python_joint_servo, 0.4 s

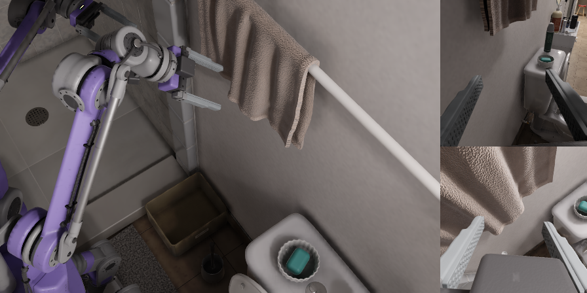R joints -28 8 33 -45 55 90, 477 -81 1331, 67 -24 -70, -59 -74 -31, 74. L joints 43 8 88 82 105 84, 434 284 1188, 43 -88 -20, -89 -46 9, 80. Torso joints 240. Camera 127 -584 2138, 29 41 -87, 82 -58 0
right.servo_j([-0.487, 0.147, 0.580, -0.779, 0.955, 1.569])
right.gripper.move(0.074)
left.servo_j([0.743, 0.148, 1.541, 1.438, 1.828, 1.474])
left.gripper.move(0.080)
torso.move(0.240)

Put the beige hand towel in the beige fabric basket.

right.servo_j([-0.559, -0.008, 0.634, -1.065, 0.763, 1.393])
right.gripper.move(0.071)
